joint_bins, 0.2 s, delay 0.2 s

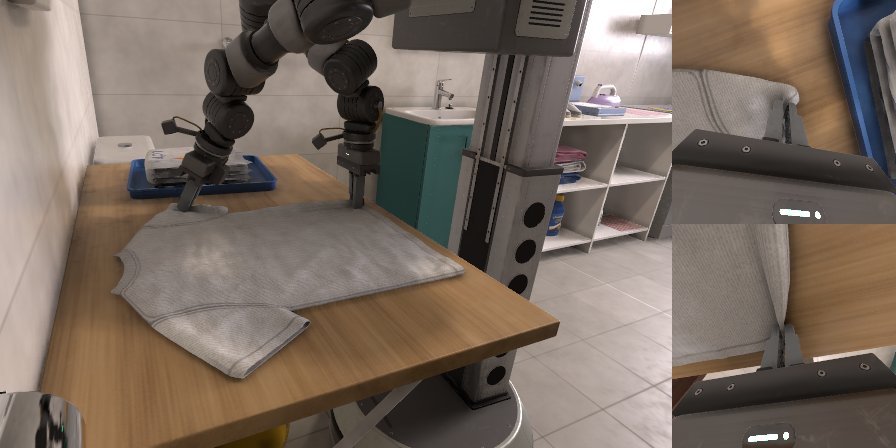R joints 73 -6 -125 116 -64 -30 -153, 263 -30 14, -1 4 -100, 5 -100 -4, 5. L joints 72 -12 -118 52 -39 -18 -55, 610 -95 17, 41 -21 -89, -50 -87 -2, 6. Torso joints 825. Base. Camera 650 774 318, -36 -85 -37, -93 37 5

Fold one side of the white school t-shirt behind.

128 128 128 128 128 128 128 0 128 128 128 127 128 129 128 17 128 128 128 128
